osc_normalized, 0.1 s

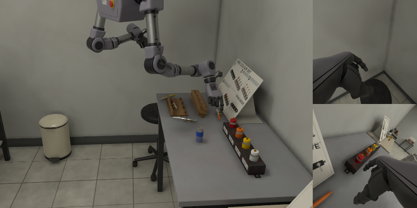R 300 -471 116, 6 6 -100, -30 -95 -7, 50, tips 15 4 126, 25 94 126, 5 43 75, -11 40 66, -27 38 59. L 388 300 253, 36 -30 -88, -64 -77 0, 28, tips 15 -17 125, 23 -76 126, 5 -43 74, -11 -40 66, -27 -38 59. Base. Camera -854 -1513 826, 53 74 -42, 81 -58 1

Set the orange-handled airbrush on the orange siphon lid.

[0.049, 0.029, -0.037, -0.022, 0.006, 0.117, 0.07, 0.002, 0.012, -0.003, -0.002, -0.027, -0.030, 0.000, 0.000, 0.000, 0.000, 0.000, 0.000, 0.000, 0.000, 0.000, 0.000, 0.000, 0.000, 0.000, 0.000, 0.000, 0.42, 0.000, 0.000, 0.000, 0.000, 0.000, 0.000, 0.000, 0.000, 0.000, 0.000, 0.000, 0.000, 0.000, 0.000, 0.000, 0.000, 0.000, 0.000]
